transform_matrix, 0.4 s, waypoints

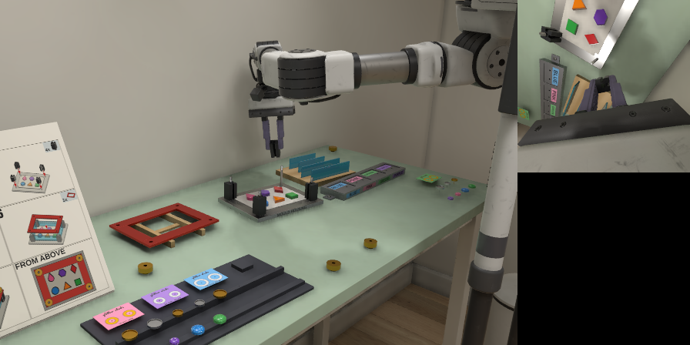R 709 67 111, -17 3 -99, 84 53 -13, 21. Base. Camera -189 1127 499, 63 -71 -32, -74 -67 3
matrix: -0.518 0.839 -0.168 0.709 0.848 0.529 0.030 0.067 0.114 -0.127 -0.985 0.111; gripper: 0.021
base: 0.000 0.000 0.000

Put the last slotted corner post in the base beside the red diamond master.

matrix: -0.844 0.454 -0.285 0.685 0.460 0.887 0.047 0.075 0.274 -0.092 -0.957 0.119; gripper: 0.012
